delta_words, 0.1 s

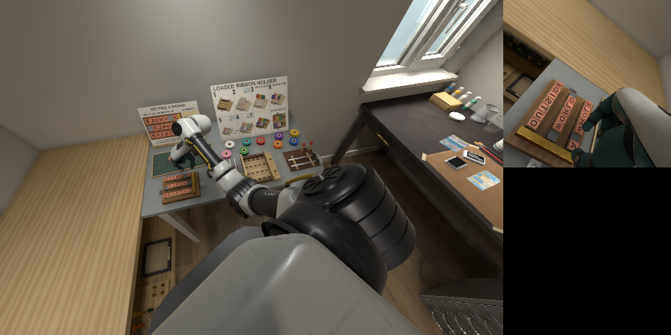R -286 607 419, 1 100 -5, -97 0 -23, 14, tips 16 26 124, 15 67 125, 6 43 73, -10 40 66, -22 39 59. Base. Head -44 55. Camera 737, 0 82 57, 100 0 0

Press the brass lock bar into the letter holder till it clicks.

R up 10 tipaway 0 close 1t500499500i500500499m500500500r500500500l500500500 E501500
